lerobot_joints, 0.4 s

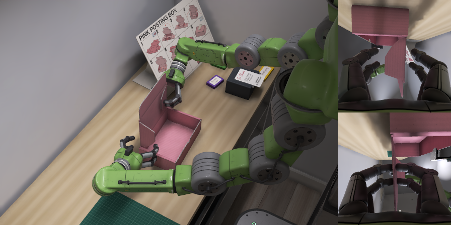R joints 7 36 16 20 101 -116 -162, 592 -39 134, -9 90 -42, -99 -10 0, 2, tips 18 -9 129, 18 9 129, -18 11 130, -18 -10 130. L joints 25 13 35 34 109 -130 -149, 547 174 139, 10 -90 -42, 99 10 0, 71, tips 18 43 146, 18 -43 146, -18 -44 146, -18 44 146. Torso joints 787. Base. Camera 24 890 1287, 34 -58 -74, -87 -50 0
{"right_j1.pos": 7.3, "right_j2.pos": 36.4, "right_j3.pos": 16.4, "right_j4.pos": 20.3, "right_j5.pos": 101.0, "right_j6.pos": -115.8, "right_j7.pos": -162.2, "right_grip.pos": 2, "right_thumb_x.pos": 17.6, "right_thumb_y.pos": -9.4, "right_thumb_z.pos": 129.1, "right_index_x.pos": 18.4, "right_index_y.pos": 8.7, "right_index_z.pos": 128.8, "right_middle_x.pos": -18.4, "right_middle_y.pos": 10.6, "right_middle_z.pos": 129.9, "right_ring_x.pos": -18.4, "right_ring_y.pos": -9.7, "right_ring_z.pos": 129.5, "left_j1.pos": 24.7, "left_j2.pos": 13.1, "left_j3.pos": 34.7, "left_j4.pos": 34.3, "left_j5.pos": 109.0, "left_j6.pos": -129.7, "left_j7.pos": -148.9, "left_grip.pos": 56, "left_thumb_x.pos": 18.4, "left_thumb_y.pos": 43.4, "left_thumb_z.pos": 146.0, "left_index_x.pos": 18.4, "left_index_y.pos": -43.3, "left_index_z.pos": 146.0, "left_middle_x.pos": -18.4, "left_middle_y.pos": -43.9, "left_middle_z.pos": 146.1, "left_ring_x.pos": -18.4, "left_ring_y.pos": 44.0, "left_ring_z.pos": 146.5, "t1.pos": 787.0, "forward.pos": 0.0, "left.pos": 0.0, "turn_left.pos": 0.0}

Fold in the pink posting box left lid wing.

{"right_j1.pos": 7.3, "right_j2.pos": 36.3, "right_j3.pos": 16.5, "right_j4.pos": 20.4, "right_j5.pos": 101.0, "right_j6.pos": -115.8, "right_j7.pos": -162.1, "right_grip.pos": 0, "right_thumb_x.pos": 18.3, "right_thumb_y.pos": 4.3, "right_thumb_z.pos": 118.8, "right_index_x.pos": 18.4, "right_index_y.pos": -12.6, "right_index_z.pos": 111.8, "right_middle_x.pos": -18.4, "right_middle_y.pos": -13.3, "right_middle_z.pos": 111.0, "right_ring_x.pos": -18.4, "right_ring_y.pos": 12.5, "right_ring_z.pos": 111.8, "left_j1.pos": 24.9, "left_j2.pos": 12.7, "left_j3.pos": 35.1, "left_j4.pos": 34.5, "left_j5.pos": 109.1, "left_j6.pos": -130.0, "left_j7.pos": -148.7, "left_grip.pos": 56, "left_thumb_x.pos": 18.6, "left_thumb_y.pos": 43.3, "left_thumb_z.pos": 146.3, "left_index_x.pos": 18.4, "left_index_y.pos": -43.4, "left_index_z.pos": 145.9, "left_middle_x.pos": -18.4, "left_middle_y.pos": -44.1, "left_middle_z.pos": 145.6, "left_ring_x.pos": -18.4, "left_ring_y.pos": 43.6, "left_ring_z.pos": 146.5, "t1.pos": 787.0, "forward.pos": 0.0, "left.pos": 0.0, "turn_left.pos": 0.0}
